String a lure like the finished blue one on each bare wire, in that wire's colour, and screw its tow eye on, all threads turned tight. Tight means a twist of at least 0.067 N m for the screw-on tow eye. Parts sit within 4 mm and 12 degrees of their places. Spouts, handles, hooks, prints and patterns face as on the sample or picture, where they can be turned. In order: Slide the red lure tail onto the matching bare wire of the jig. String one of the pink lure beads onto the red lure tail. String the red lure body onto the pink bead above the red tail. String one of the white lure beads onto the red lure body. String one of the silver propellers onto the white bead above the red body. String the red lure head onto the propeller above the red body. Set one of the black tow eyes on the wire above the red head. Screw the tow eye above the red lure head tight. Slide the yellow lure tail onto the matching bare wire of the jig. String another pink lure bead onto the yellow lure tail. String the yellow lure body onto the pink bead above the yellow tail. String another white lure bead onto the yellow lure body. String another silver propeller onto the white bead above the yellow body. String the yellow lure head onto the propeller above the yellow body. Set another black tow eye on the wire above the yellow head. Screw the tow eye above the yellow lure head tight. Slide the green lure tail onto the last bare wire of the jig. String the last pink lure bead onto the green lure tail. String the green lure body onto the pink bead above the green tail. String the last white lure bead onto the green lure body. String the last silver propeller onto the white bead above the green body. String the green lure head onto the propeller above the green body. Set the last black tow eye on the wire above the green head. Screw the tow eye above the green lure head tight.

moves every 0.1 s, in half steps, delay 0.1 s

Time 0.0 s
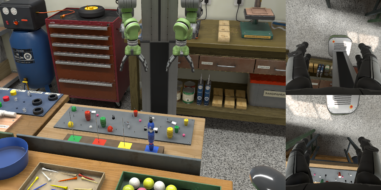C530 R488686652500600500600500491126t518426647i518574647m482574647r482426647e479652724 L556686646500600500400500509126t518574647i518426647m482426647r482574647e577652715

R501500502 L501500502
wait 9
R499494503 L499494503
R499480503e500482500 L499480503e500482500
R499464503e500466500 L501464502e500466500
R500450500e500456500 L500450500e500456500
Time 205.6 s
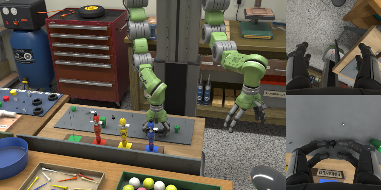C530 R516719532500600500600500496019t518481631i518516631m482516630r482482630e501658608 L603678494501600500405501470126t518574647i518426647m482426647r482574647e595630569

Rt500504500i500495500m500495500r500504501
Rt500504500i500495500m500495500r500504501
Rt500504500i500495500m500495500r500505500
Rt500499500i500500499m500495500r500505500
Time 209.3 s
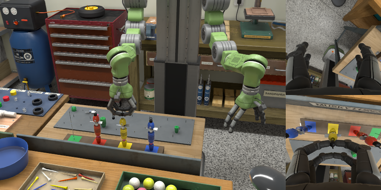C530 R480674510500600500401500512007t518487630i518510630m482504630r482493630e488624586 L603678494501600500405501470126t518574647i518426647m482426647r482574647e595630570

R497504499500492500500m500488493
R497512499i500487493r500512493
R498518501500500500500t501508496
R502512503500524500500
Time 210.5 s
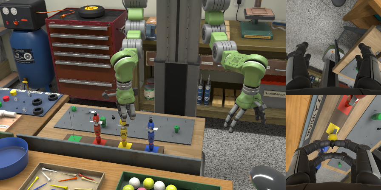C530 R484677506500600501482499598006t519487631i518509630m482504630r482493630e490629582 L603678494501600500405501470126t518574647i518426647m482426647r482574647e595630570

R494500487498624501500
R491500489498622501500
R488500491499622498500
R484500493499624498500
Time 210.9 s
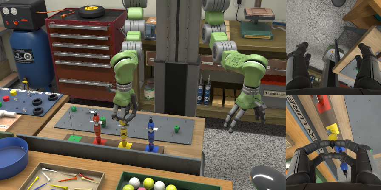C530 R483677503500600500564500577006t519487631i518509630m482504630r482493630e490631579 L603678494501600500405501470126t518574647i518426647m482426647r482574647e595630570

R482500497500624500500
R481500500500624500500
R481500504500622500500
R479500508498622501500
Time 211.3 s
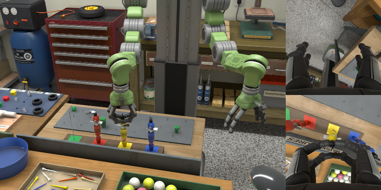C530 R480677501500600500600500500006t519487631i518510630m482504630r482493630e488632577 L603678493501600500405501470126t518574647i518426647m482426647r482574647e595630570

R481500511498624501500
R483500515500624500500
R486500516500614500500
R490502515500574500500
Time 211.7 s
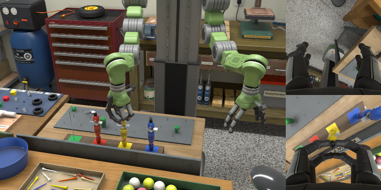C530 R477677502500600500564500423006t519488630i518510630m482504630r482493630e487634577 L603678494501600500405501470126t518574647i518426647m482426647r482574647e595630570

hold
R497500507500504500500
hold
Rt499506497i501490495m500491495r500509495
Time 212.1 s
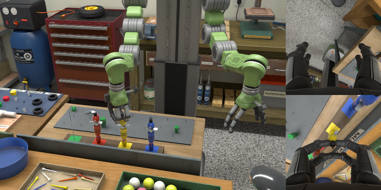C530 R476677503500600500545500411006t519488630i518510630m482504630r482493630e486635578 L603678494501600500405501470126t518574647i518426647m482426647r482574647e595630570

R499502505t500502499i500496498m500497498r500503498
Rt500499500i500501500m500501500r500499500
R499502505
R499502505500496500500t500498500i500501500m500502500r500498500
R498500501500476500500t500497500i500502500m500502500r500498500
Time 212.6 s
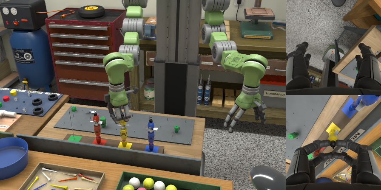C530 R476677503500600500545500411010t519487631i518512631m482506631r482491631e486635578 L603678494501600500405501470126t518574647i518426647m482426647r482574647e595630570

R498498497500448500500t500495500i500505500m500507500r500493500
R503496493500414500500t500497500i500505500m500510500
R509496492500390500500t500499500
R516496492500378500500t500501500i500501500
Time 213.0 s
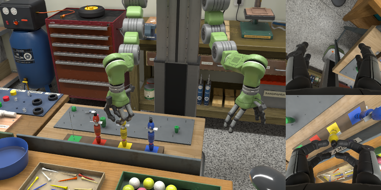C530 R477677502500600500579500439018t519483631i518517631m482513630r482485631e486634577 L603678494501600500405501470126t518574647i518426647m482426647r482574647e595630570

R520498498500376500500i500499500
R520498502500376500500
R519498507499376498500
R518496510499376498500
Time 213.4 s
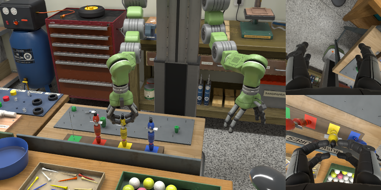C530 R481677501500600500597500523017t519484631i518517631m482516631r482484631e488631576 L603678494501600500405501470126t518574647i518426647m482426647r482574647e595630570

R516498514500376500500
R513498518500376500500
R508498521500376500500
R504498521500376500500
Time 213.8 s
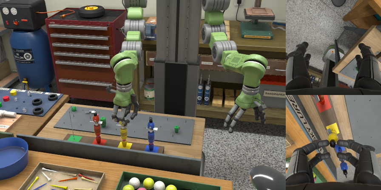C530 R484677504500600500544500590017t519484631i518517631m482516631r482484631e490631578 L603678494501600500405501470126t518574647i518426647m482426647r482574647e595630570

R499498522500376500500
R496498524500376500500
R492498521499378498500
R488498519499376498500
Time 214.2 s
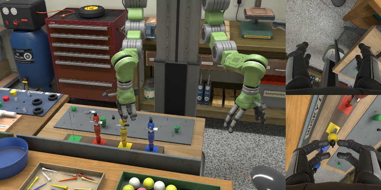C530 R484677508500600500458500591017t519484631i518517631m482516631r482484631e490630583 L603678494501600500405501470126t518574647i518426647m482426647r482574647e595630570

R484498517500376500500
R482498513500376500500
R482498509500384500500
R488498507500426500500
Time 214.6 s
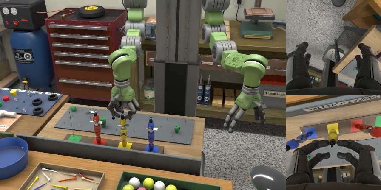C530 R481677510500600500403500526017t519484631i518517631m482516631r482484631e489627586 L603678494501600500405501470126t518574647i518426647m482426647r482574647e595630570

R495498503500470500500
hold
R499498503
Rt500503500i500497500m500497500r500503500
Rt500505500i500495500m500495500r500505500
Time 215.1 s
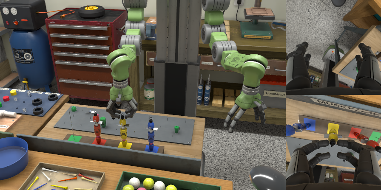C530 R480677510500600500400500503017t519484631i518516631m482516631r482484631e488626586 L603678494501600500405501470126t518574647i518426647m482426647r482574647e595630570

R499500503i500495500m500495500r500505500
Rt500499500i500495500m500495500r500505500
R499498503i500499500m500495500r500505500
Rm500495500r500505500
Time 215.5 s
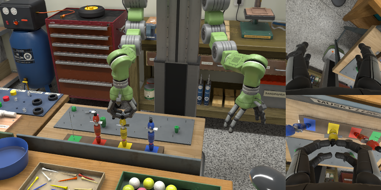C530 R480677510500600500400500503010t519486631i518512631m482511631r482490631e489626586 L603678494501600500405501470126t518574647i518426647m482426647r482574647e595630570

Ri500501500m500495500r500505500
Rt500503499i500496498m500497498r500503498
R501498502500504500500t500508496i500489494m500491494r500509494
R504498502500524500500t500511494i500483490m500486490r500514490
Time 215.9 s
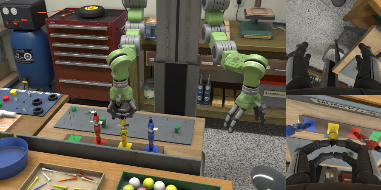C530 R480677510500600500400500504010t519486630i518512631m482507630r482494631e489626586 L603678494501600500405501470126t518574647i518426647m482426647r482574647e595630570

R508498502500550500500t500507496i500488493m500490493r500510493
R512498497498584501500t499509495i500485492m500488492r500512492
R515498493498608501500t499511494i500483490m500486491r500514491
R514498489500620500500t500512493i500482489m500484489r500516489
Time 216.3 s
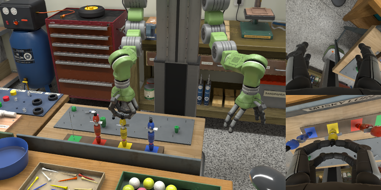C530 R482677510500600500411500546007t518488630i518510630m482506629r482494629e489627586 L603678494501600500405501470126t518574647i518426647m482426647r482574647e595630570

R512498486500622500500t500513492i500480487m500482488r500518488
R507498484500622500500t500514491i500478485m500480486r500520486
R501498483500624500500
R497496483499624498500
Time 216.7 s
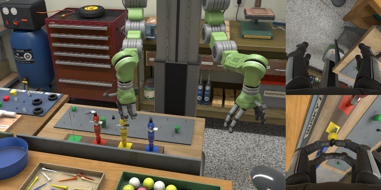C530 R485677507500600501478499598006t518488630i518510630m482505629r482495629e490630582 L603678494501600500405501470126t518574647i518426647m482426647r482574647e595630570

R492496484498622501500
R488496484498622501500
R483496487498624501500
R479496492498624501500
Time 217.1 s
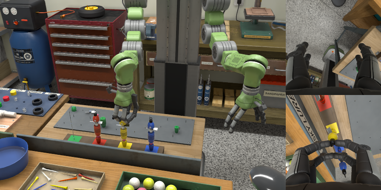C530 R484677502500600501561499579006t517488630i518510630m482505629r482495629e490630578 L603678493501600500405501470126t518574647i518426647m482426647r482574647e595630570

R476496496498624501500
R475496501498624501500
R475496506498622501500
R476498510500622500500
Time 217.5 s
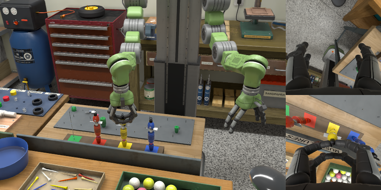C530 R480677500500600500600500503006t517488630i518510631m482505629r482495629e488631576 L603678493501600500405501470126t518574647i518426647m482426647r482574647e595630570

R477498516500622500500
R479496520500624500500
R485498521501614502500
R490498518501574502500
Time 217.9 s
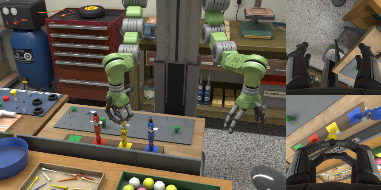C530 R476677502501600500567499425006t517488631i518510631m482505629r482495629e486633577 L603678493501600500405501470126t518574647i518426647m482426647r482574647e595630570

R496498512500530500500t501514490i499478484
R501496509t501512491i499478484
R502496508500498500500i498478484
Ri498478484
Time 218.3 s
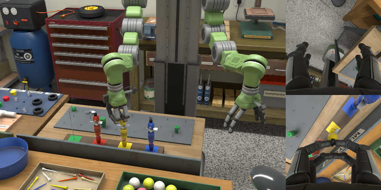C530 R475677503500600500548500412005t518490630i518510631m482505629r482495629e486635577 L603678493501600500405501470126t518574647i518426647m482426647r482574647e595630570

Rt500509494i499483489m500485490r500515490
R502496508t500503498i500493497m500494497r500506497
R502498508t500499500i500500501m500500501r500500501
Rt500499500i500501500m500501500r500499500
R501498506500494500500t500498499i500501499m500502499r500499499
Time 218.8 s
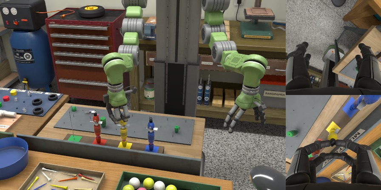C530 R475677503500600500548500412007t518488631i518511631m482506630r482494630e486635577 L603678494501600500405501470126t518574647i518426647m482426647r482574647e595630570

R502498503500474500500t500498499i500501499m500502499r500498499
R503498498500448500500t500495500i500503499m500507500r500493500
R509500495500416500500i500504499m500508501r500492501
R515498493500392500500t500498501r500493501
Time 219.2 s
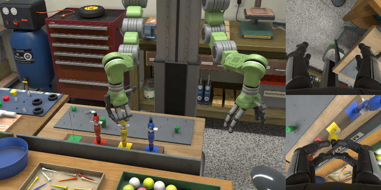C530 R476677502500600500563500422013t518485630i518515631m482509630r482491630e486634577 L603678494501600500405501470126t518574647i518426647m482426647r482574647e595630570

R519498496500380500500i500501499
R518498499500376500500i500499500r500498500
R518498503500376500500i500499500m500501500
R518498506500378500500r500499500
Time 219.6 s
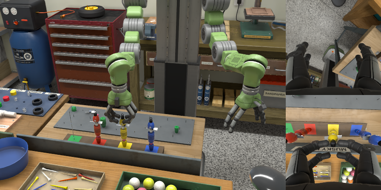C530 R479677501500600500600500492018t518483631i518517630m482516630r482485631e488632576 L603678494501600500405501470126t518574647i518426647m482426647r482574647e595630570

R516498511499378498500
R515498517499376498500
R511498519500378500500
R510498520500378500500
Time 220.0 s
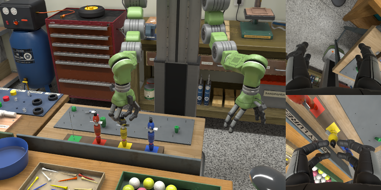C530 R483677502501600500569500572017t518483631i518517630m482516631r482484631e489631578 L603678494501600500405501470126t518574647i518426647m482426647r482574647e595630570

R504498521500378500500
R499498522500376500500
R495500522500376500500
R492498521500378500500
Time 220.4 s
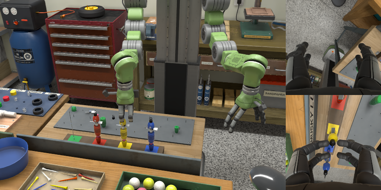C530 R484677506500600500489500599017t518483631i518517630m482516631r482484631e490630582 L603678494501600500405501470126t518574647i518426647m482426647r482574647e595630570

R488498519500378500500
R486498516500376500500
R482500513500376500500
R483500510500386500500
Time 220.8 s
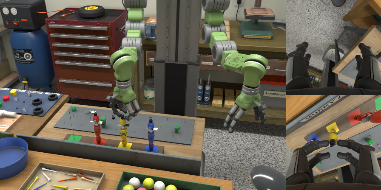C530 R482677509500600500416500555017t518483631i518517630m482516631r482484631e490628585 L603678494501600500405501470126t518574647i518426647m482426647r482574647e595630570

R488498507500426500500
R495498503500470500500
hold
R499498503
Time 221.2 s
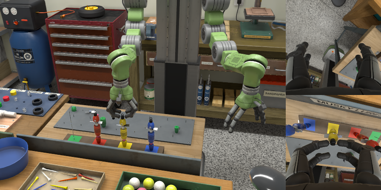C530 R480677510500600500400499503017t518483631i518517630m482516631r482484631e489626586 L603678494501600500405501470126t518574647i518426647m482426647r482574647e595630570

Rt500503500i500497500m500497500r500503500
R499498503t500505500i500495500m500495500r500505500
R499500503t500505500r500505500
Rt500504500i500495500m500495500r500505500
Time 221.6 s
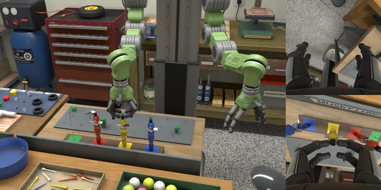C530 R480677510500600500400500503013t518486631i518514631m482514631r482486631e489626586 L603678494501600500405501470126t518574647i518426647m482426647r482574647e595630570

Rt500498500i500499500m500495500r500505500
Rm500495500r500505500
Rm500495500r500505500
R499498503t500503498i500496498m500498498r500503498
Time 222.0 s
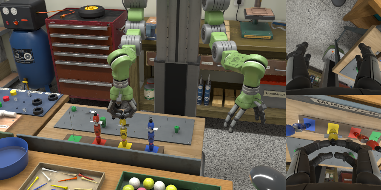C530 R480677510499600500400499503011t518486631i518513631m482508631r482492631e489626586 L603678494501600500405501470126t518574647i518426647m482426647r482574647e595630570

R499498503500504500500t500507496i500491495m500493495r500507495
R504498502500522500500t500508496i500489494m500491494r500509493
R507496500500546500500m500492495
R511496498499576498500t500507496i500490495m500491495r500509495
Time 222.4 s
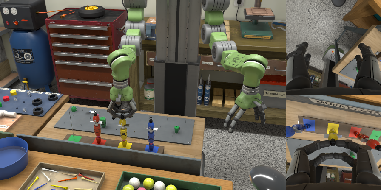C530 R480677510500600501400499509007t518487630i518511630m482506629r482494629e489626586 L603678494501600500405501470126t518574647i518426647m482426647r482574647e595630570

R513496494498600501500t500509495i500487493m500489494r500511493
R514498492498612501500t501510494i500485491m500487492r500513492
R512498488500614500500t501512493i500483490m500485491r500515490
R508498486500614500500t500513492i500481488m500484489r500516489
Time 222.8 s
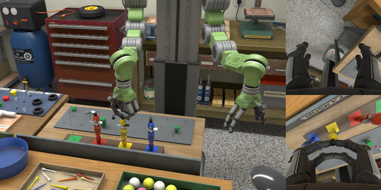C530 R483677509500600500426500567007t518488631i518511630m482505629r482495629e490629585 L603678494501600500405501470126t518574647i518426647m482426647r482574647e595630570

R502496485500614500500t500514491i500480486m500483488r500518487
R498496485498614501500t500515490i500479485m500482487r500519486
R495496484498614501500
R489496486498614501500i500479486
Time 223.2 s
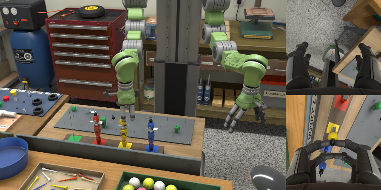C530 R485677506500600501498499600006t519488631i518510630m482505629r482495629e490630581 L603678493501600500405501470126t518574647i518426647m482426647r482574647e595630570

R486496488497614499500
R482496490498614501500
R480496494498614501500
R477496497498614501500
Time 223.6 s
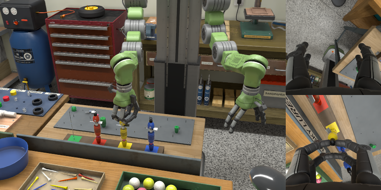C530 R484677502500600501571499571006t519488631i518510630m482505629r482495629e489631577 L603678493501600500405501470126t518574647i518426647m482426647r482574647e595630570

R478496502498614501500
R476496507500614500500
R477496512500616500500
R479496515501616502500
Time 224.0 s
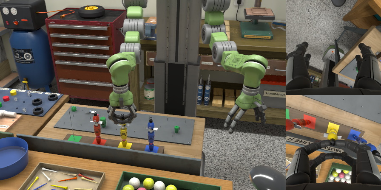C530 R480677500501600500600499497006t519488631i518511631m482505629r482495629e488632576 L603678493501600500405501470126t518574647i518426647m482426647r482574647e595630570

R481496519501614502500
R485496521501612502500
R488496523498606501500
R493496519500570500500
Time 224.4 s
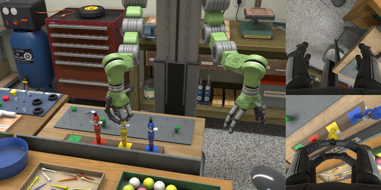C530 R476677502500600500567500426006t519489631i518511631m482505629r482495629e486634577 L603678493501600500405501470126t518574647i518426647m482426647r482574647e595630570

hold
hold
hold
R501498509t500507495i501488493m500490494r500510494
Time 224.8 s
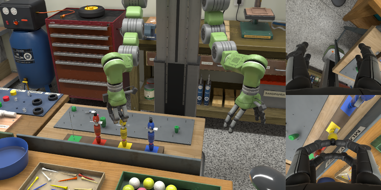C530 R475677503500600500540500409006t519489631i518511631m482505629r482495629e486635578 L603678493501600500405501470126t518574647i518426647m482426647r482574647e595630570

Rt500501500i500499500m500499500r500501500
Rt500499500i500501500m500501500r500499500
R501498506501496502500t500498500i500501500m500501500r500499500
R504500502501476502500t500497499i500501499m500502499r500498499
R505500497500452500500t500497499i500501499m500502499r500498499
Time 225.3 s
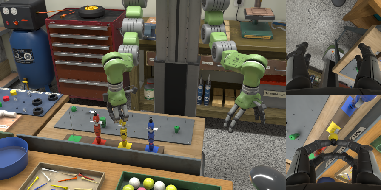C530 R475676503500600500542500409011t519487631i518514632m482507629r482493630e486635578 L603678494501600500405501470126t518574647i518426647m482426647r482574647e595630570

R508498493500422500500t500496500i500504499m500508500r500492500
R509498492500400500500i500505499m500508501
R513498494500390500500i500502500
R517498497500388500500t499500500i500499500m500503501r500497501
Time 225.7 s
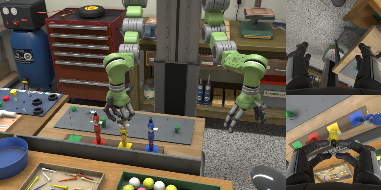C530 R477677502500600500585500448019t519483631i518518631m482514629r482486630e487633576 L603678494501600500405501470126t518574647i518426647m482426647r482574647e595630570

R519498500500386500500m500502501r500498501
R518498503500386500500
R516498507499388498500
R515498510499388498500
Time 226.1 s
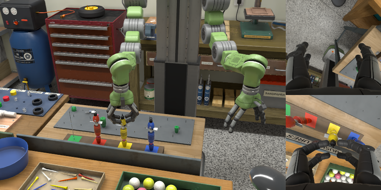C530 R481677501500600500596500526017t518484631i518516631m482516630r482484630e488631576 L603678494501600500405501470126t518574647i518426647m482426647r482574647e595630570

R514498515500388500500
R510498517500386500500
R509498518500386500500
R505498520500388500500
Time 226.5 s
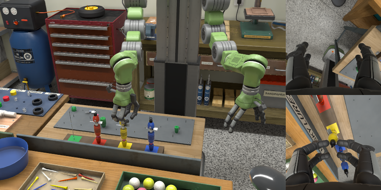C530 R484677503500600500548500588017t518484631i518516631m482516630r482484631e490631578 L603678494501600500405501470126t518574647i518426647m482426647r482574647e595630570

R502498522500388500500
R497498523500388500500
R494500520500388500500
R490500518500388500500
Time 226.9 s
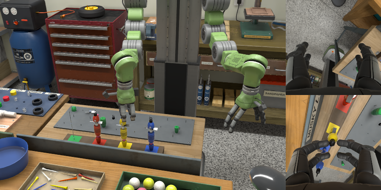C530 R484676507500600500470500595017t518484631i518516631m482516630r482484631e490630582 L603678494501600500405501470126t518574647i518426647m482426647r482574647e595630570

R489500516500386500500
R486498516500386500500
R484498512500386500500
R484498508500394500500
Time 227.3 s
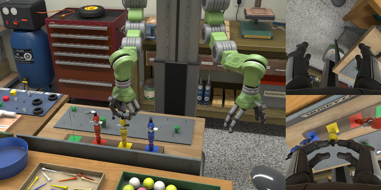C530 R482677510500600500410500544017t518484631i518516631m482516630r482484631e489628585 L603678494501600500405501470126t518574647i518426647m482426647r482574647e595630570

R489498505500432500500
R495498503500474500500
hold
R499498503500500500500
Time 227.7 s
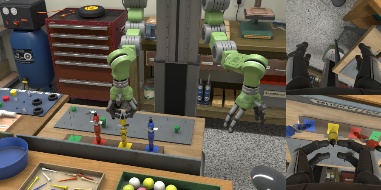C530 R480677510500600500400500505017t518484631i518516631m482516630r482484631e489626586 L603678494501600500405501470126t518574647i518426647m482426647r482574647e595630570

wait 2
R499500503t500503500i500497500m500497500r500503500
Rt500505500i500495500m500495500r500505500
Rt500505500i500495500
Rt500501500i500495500m500495500r500505500
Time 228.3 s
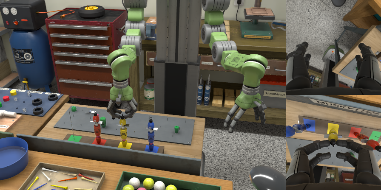C530 R480677510500600500400500505011t518487631i518513631m482513631r482487631e489626586 L603678494501600500405501470126t518574647i518426647m482426647r482574647e595630570

Rt500498499i500499500m500495500r500505500
R498498504m500495500r500505500
Ri500500499m500495500r500505500
R500498504500504500500t500501500i500498499m500499500r500501500
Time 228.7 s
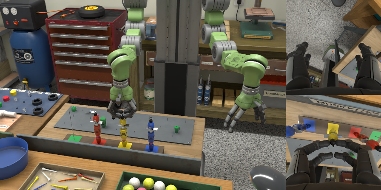C530 R480677510500600500400500505011t518485631i518512631m482508631r482492631e489626586 L603678494501600500405501470126t518574647i518426647m482426647r482574647e595630570

R504498502500524500500t500508497i500490495m500492495r500508495
R508498502500550500500t500513493i500482489m500485489r500515489
R512498497500584500500t500515490i500478484m500480484r500520484
R515496493500610500500i500479485m500481486r500519486
